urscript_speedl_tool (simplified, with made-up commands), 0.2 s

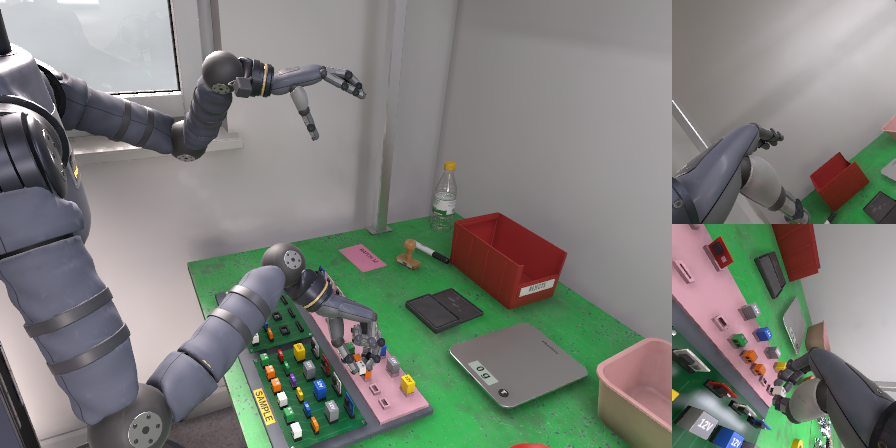R 61 591 614, 23 84 -49, 91 0 42, 8, tips 15 35 124, 24 58 125, 6 59 125, -10 41 57, -21 41 51. L 9 230 902, 66 74 13, -73 67 -15, 96, tips 15 12 123, 21 -106 124, 4 -106 125, -13 -107 122, -28 -104 102. Base. Camera 1421, 1 46 89, 100 -3 0

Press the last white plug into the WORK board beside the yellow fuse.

right: speedl(in_tool([0.175, -0.113, -0.115, 0.00, 0.00, 0.00]), a=5)
right: rq_move(255)
right: set_thumb([0.000, 0.000, 0.000])
right: set_index([0.000, 0.000, 0.000])
right: set_middle([0.000, 0.000, 0.000])
right: set_ring([0.000, 0.000, 0.000])
right: set_little([0.000, 0.000, 0.000])
left: speedl(in_tool([0.000, 0.000, 0.000, 0.00, 0.00, 0.00]), a=5)
left: rq_move(0)
left: set_thumb([0.000, 0.000, 0.000])
left: set_index([0.000, 0.000, 0.000])
left: set_middle([0.000, 0.000, 0.000])
left: set_ring([0.000, 0.000, 0.000])
left: set_little([0.000, 0.000, 0.000])
set_base([0.000, 0.000, 0.00])
